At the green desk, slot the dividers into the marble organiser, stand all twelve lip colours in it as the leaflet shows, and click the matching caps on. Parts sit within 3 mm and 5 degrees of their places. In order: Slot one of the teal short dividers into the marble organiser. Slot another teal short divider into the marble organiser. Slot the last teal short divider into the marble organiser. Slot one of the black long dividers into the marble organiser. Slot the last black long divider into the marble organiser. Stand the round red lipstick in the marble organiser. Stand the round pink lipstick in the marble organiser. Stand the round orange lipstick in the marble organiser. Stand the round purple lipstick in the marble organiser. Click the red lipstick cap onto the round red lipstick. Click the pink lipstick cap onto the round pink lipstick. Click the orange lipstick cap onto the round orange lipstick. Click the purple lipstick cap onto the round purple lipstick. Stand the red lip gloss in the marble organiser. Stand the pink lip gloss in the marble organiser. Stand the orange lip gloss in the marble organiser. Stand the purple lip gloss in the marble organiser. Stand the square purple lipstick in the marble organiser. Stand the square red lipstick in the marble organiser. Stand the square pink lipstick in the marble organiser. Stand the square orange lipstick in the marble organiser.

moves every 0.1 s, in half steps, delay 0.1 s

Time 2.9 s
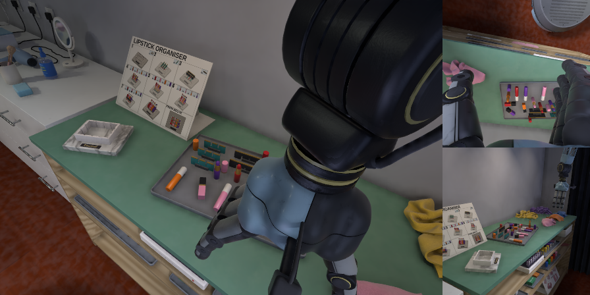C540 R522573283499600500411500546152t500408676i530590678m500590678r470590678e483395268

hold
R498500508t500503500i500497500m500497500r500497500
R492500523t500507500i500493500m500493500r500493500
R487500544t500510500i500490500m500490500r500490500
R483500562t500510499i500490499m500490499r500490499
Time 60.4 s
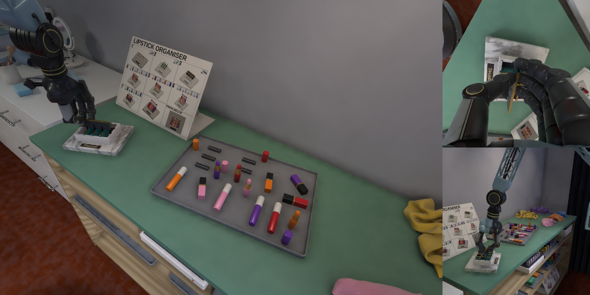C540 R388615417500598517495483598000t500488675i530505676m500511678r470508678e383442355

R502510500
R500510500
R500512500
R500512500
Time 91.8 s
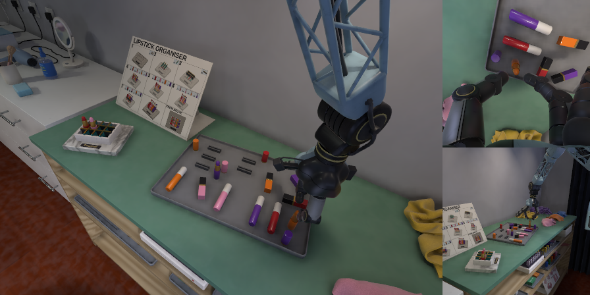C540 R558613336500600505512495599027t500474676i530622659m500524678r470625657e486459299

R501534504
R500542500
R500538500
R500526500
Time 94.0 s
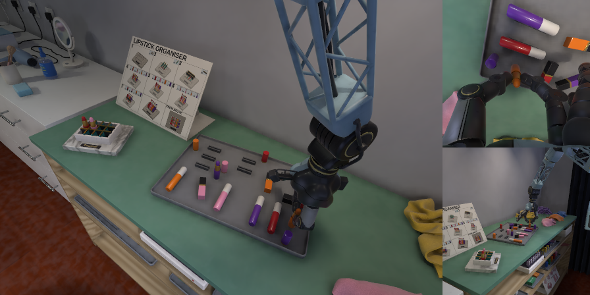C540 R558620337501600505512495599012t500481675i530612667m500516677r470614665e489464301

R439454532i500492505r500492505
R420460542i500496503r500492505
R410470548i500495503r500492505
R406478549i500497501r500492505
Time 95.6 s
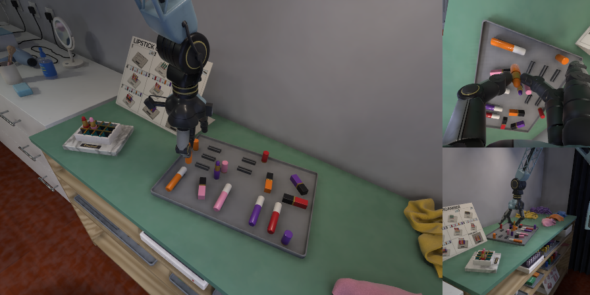C540 R481605377501600505512495599012t500481675i530601674m500516678r470595676e444436328

R405496551e439492532
R403496550e439494532
R404498548e437496530
R403498550e437498530
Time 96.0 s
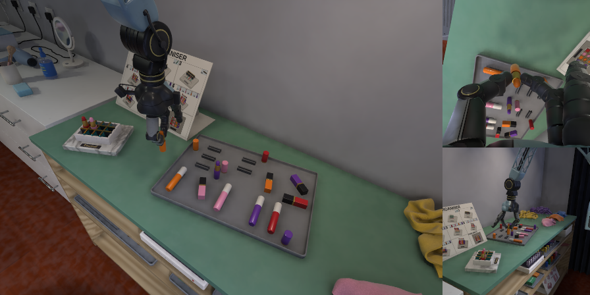C540 R460604388501600505512495599012t500481675i530601674m500516678r470595676e430434336

R403498550e435500529
R403498550502500500500e434500527
R403498550
R405498551
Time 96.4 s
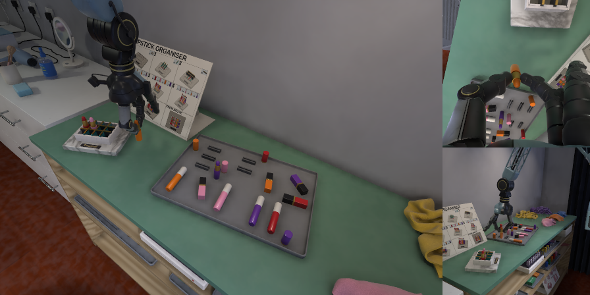C540 R439604399501600505513495599012t500481675i530601674m500516678r470595676e416434342

R406500549
R404502548
R405504551
R410508548
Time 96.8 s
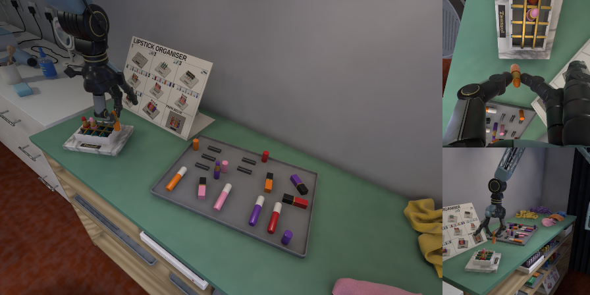C540 R418604410501600505513495599012t500481675i530601674m500516678r470595676e401436348

R420508542
R441510531
R463514518
R484510508
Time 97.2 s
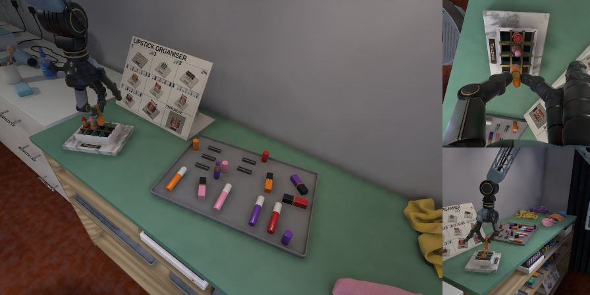C540 R403606419502600505512495599012t500481675i530601674m500516678r470595676e389440352

hold
hold
hold
R500510500
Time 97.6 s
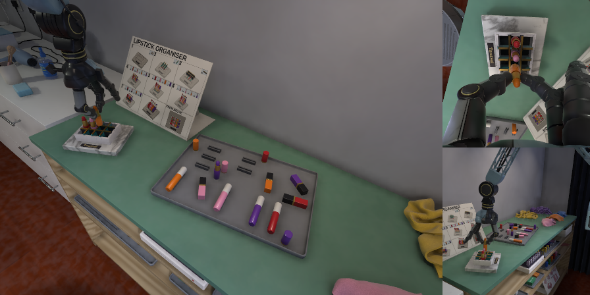C540 R401607419501600505512495599012t500481675i530601674m500516678r470595676e388441353

R502520500502500500500
R502526500
R502526500
R500528500
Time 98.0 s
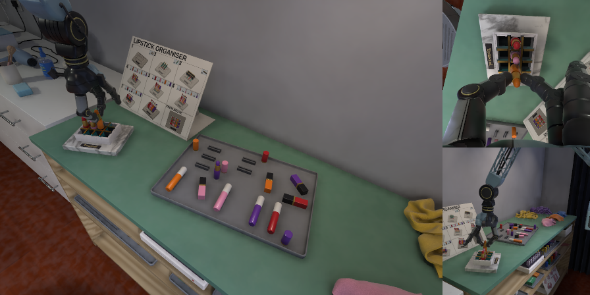C540 R402612419501600506512494599012t500481675i530601674m500516678r470595676e389443355

R500532500
R500532500
R500526500
R500516498
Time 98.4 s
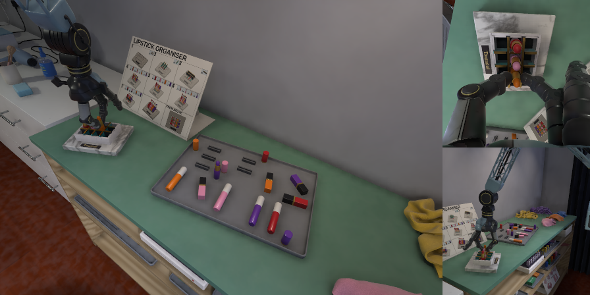C540 R402618420501600506513494599012t500481675i530601674m500516678r470595676e390448359

hold
hold
hold
Rt500506498i500505497m500489496
Rt500502499i500502499m500496499
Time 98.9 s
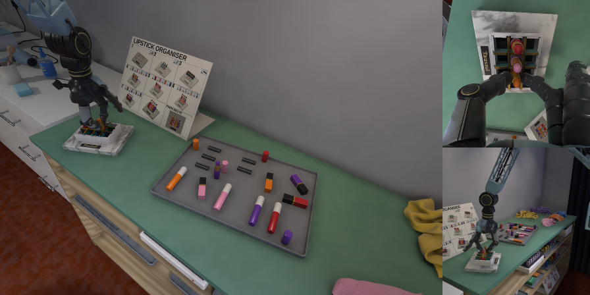C540 R402620419501600506513494599012t500481675i530601674m500516678r470595676e390449360

Rt500499500i500500501m500501500
hold
Rt500499500m500501500
Rt500499500i500498501
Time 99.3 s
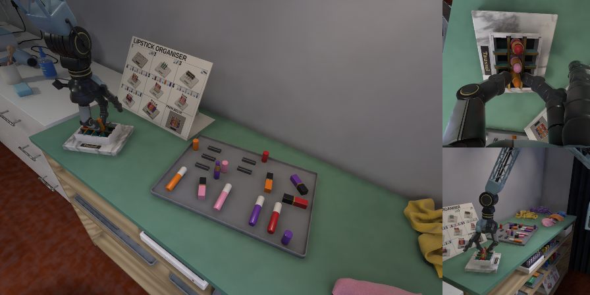C540 R402619419501600506512494599015t500480675i530601675m500518678r470595676e390449360

Rt500497500i500502499m500503500r500505497
Rt500493500i500510494m500506500r500513493
Rt500494500i500515490r500517490
Rt500497500i500511492r500516490
R500496500t500499500i500512490r500515489
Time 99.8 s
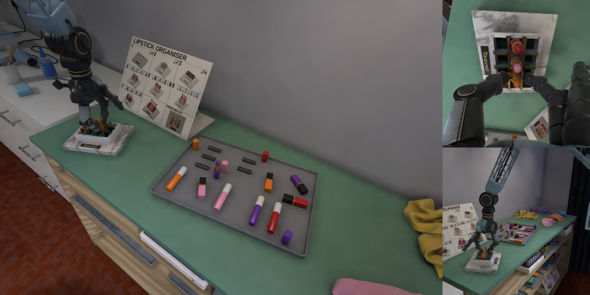C540 R402620419501600506512494599025t500475676i530609669m500523678r470607670e390449360

R500482500i500511491r500512491
R505468497i500510492r500508493
R530460487r500504496
R559460477498498500500r500501499
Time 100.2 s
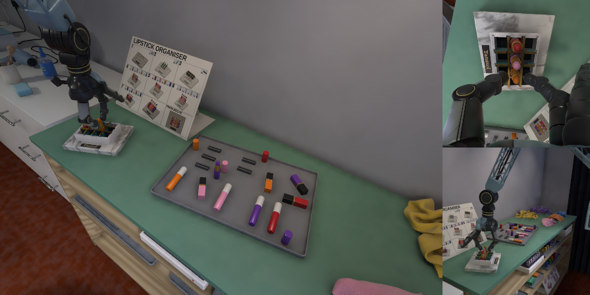C540 R402616419501600506512494599027t500474676i530616664m500524678r470624658e390446358

R582468469498496500500i500505496r500503497
R593480463500496500500i500505496r500503497
R598490462500496500500i500505496r500505496
R600492463500496500500i500504496
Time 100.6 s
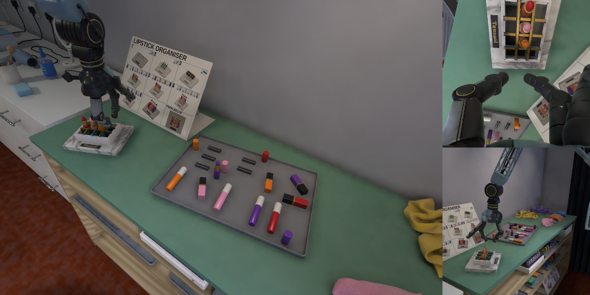C540 R418609413501600506510494599027t500474676i530620661m500524678r470620661e401440352

R598494462498494500500i500503497r500505496
R596496462498494500500i500504496r500504496
R598498462500496500500r500502498e565498477
R598498462500494500500e566500475
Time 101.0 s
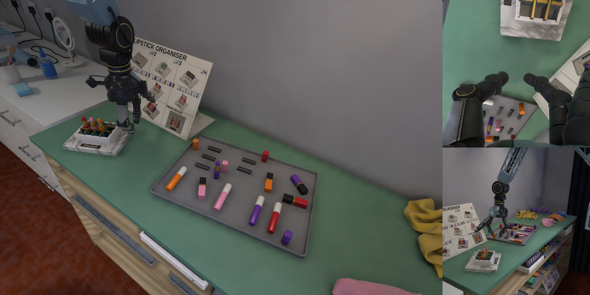C540 R439608405501600506506494600027t500474676i530621660m500524678r470624658e417439346

R598498462500494500500e566502473
R598500462500494500500
R598500462500494500500
R598502462498496500500
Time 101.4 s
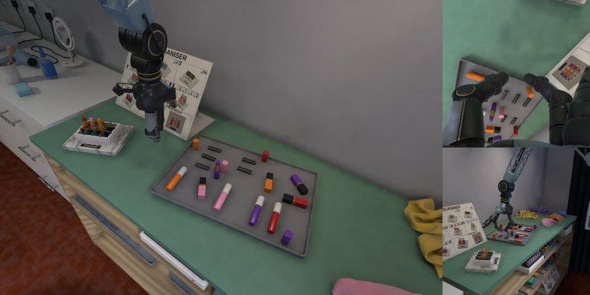C540 R461608396500600506501494600027t500474676i530622660m500524678r470625656e431439340

R596502462500496500500
R596502462500494500500
R598504460
R595506464500496500500
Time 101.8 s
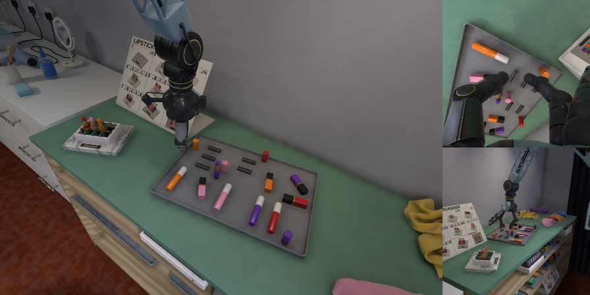C540 R482608388500600506497494600027t500474676i530622660m500524678r470625656e446441333

R589510466
R582512469500498500500
R560516475
R534518486500498498500
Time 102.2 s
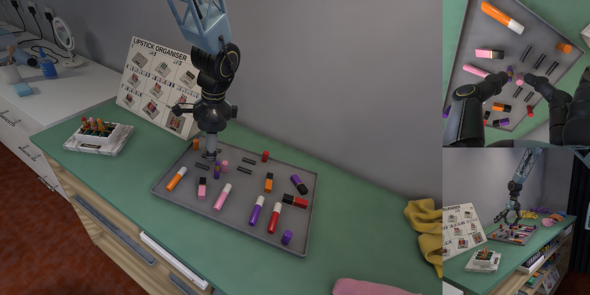C540 R501610380499600505495495600027t500474676i530622660m500524678r470625656e458446327

R514510495
hold
hold
hold
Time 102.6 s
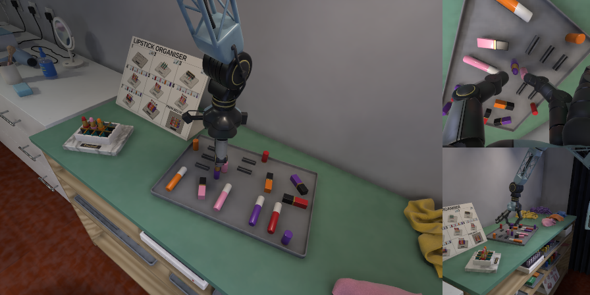C540 R506612378500600506494494600027t500474676i530622660m500524678r470625656e462448326

R500512500
R500524500500500502500
R500536500
R502540500
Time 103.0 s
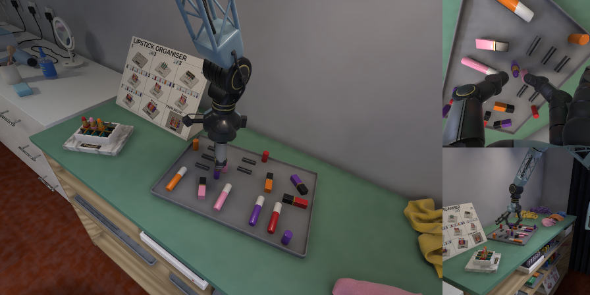C540 R506616378499600505494495600027t500474676i530622660m500524678r470625656e463450327

R500536500
R500524500
R499512498
R500504500
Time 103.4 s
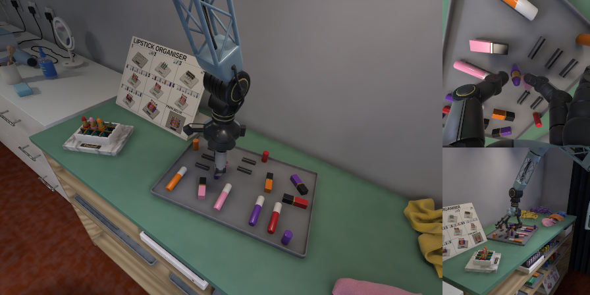C540 R506623378499600505494495600027t500474676i530622660m500524678r470625656e466455329

R500500500
hold
Rt500501500i500503497m500498500
Rt500504500m500495500
hold
Rt500504500m500495500
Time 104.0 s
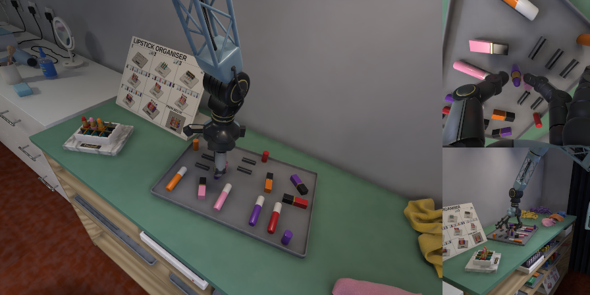C540 R506623378499600505494495600025t500475676i530621660m500522678r470625656e466456329

Rt500504500m500495500
Rt500504500m500495500
Rt500504500m500495500
Rt500501500m500497499r500499501
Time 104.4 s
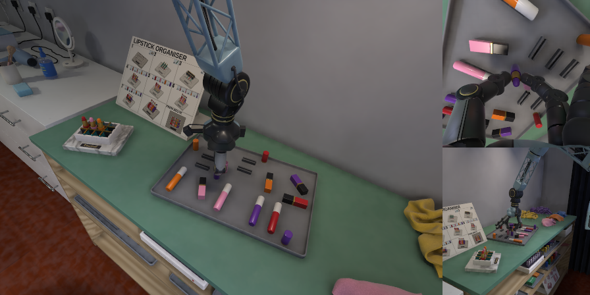C540 R506623378499600505494495600015t500479676i530621661m500517678r470625656e466455329

Rt500504498i500502498m500492496r500496504
Rt500507497i500498502m500486494r500493506
R498498500t500509496i500494505m500486494r500493506
R496482501t500509497i500492506r500492506
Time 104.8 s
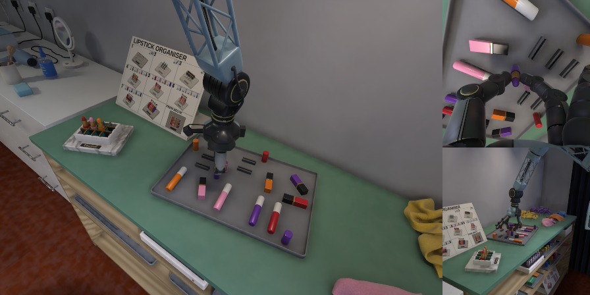C540 R506623378499600505494495600012t500480676i530619662m500515678r470622660e466456329

R488466505i500492506r500492506
R461458517i500494504r500492506
R433458529500502500500i500495503m500486495r500492505
R413464534500504500500i500496502r500492505
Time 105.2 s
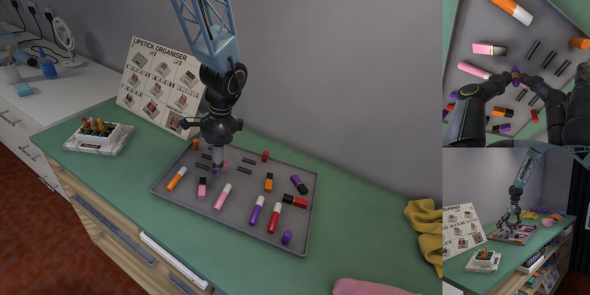C540 R502617380499600506494494600011t500481675i530611668m500515678r470612667e462451328

R406470539500504500500i500495503r500493504
R404476538500504500500i500494503r500493504
R402478540500504500500i500494503r500494503
R402480540500504500500e424480533
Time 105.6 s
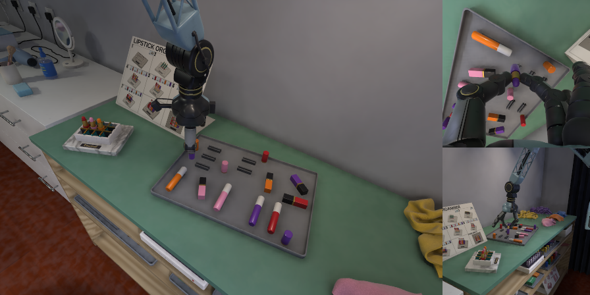C540 R483610388500600506497494600011t500480675i530604672m500515678r470603672e448443334

R401482542498504501500i500495502r500496502e424482533
R401484542498504501500i500495502r500496502
R402484540500506500500i500495502
R402486540500506500500
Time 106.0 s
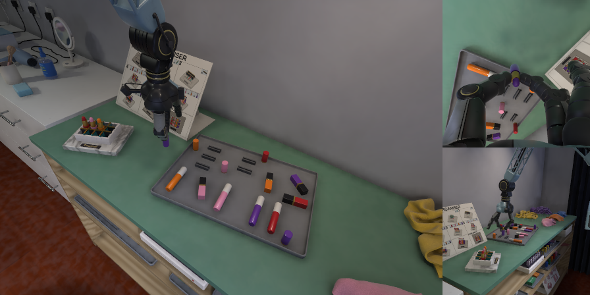C540 R461606397500600505500495600011t500480675i530598675m500515678r470598675e431438340

R400486539500504500500
R400488539500504500500
R402488540500504500500
R401488542500504502500
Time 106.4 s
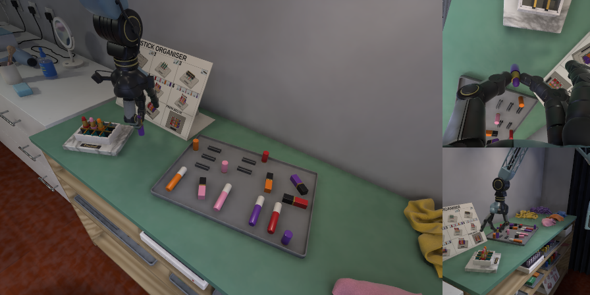C540 R439603406501600505504495600011t500480675i530595676m500515678r470596676e415436345

R402490540500504502500
R407496537
R415500535500502500500
R438506526
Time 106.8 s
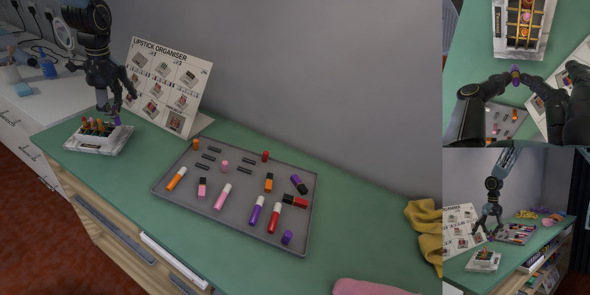C540 R418601415500600505507495600011t500480675i530595676m500515678r470596676e401436348

R463512516
R484508506
hold
hold
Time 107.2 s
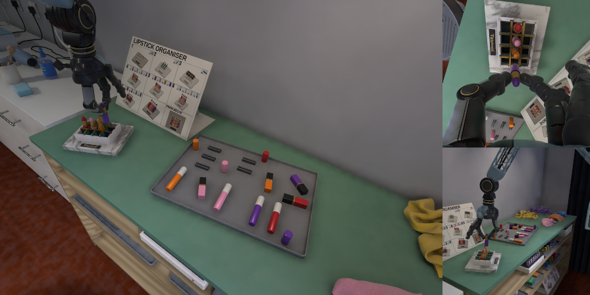C540 R409603419501600505508495600011t500480675i530595676m500515678r470596676e395438351

hold
R502514500
R501528502501502502500
R501532502
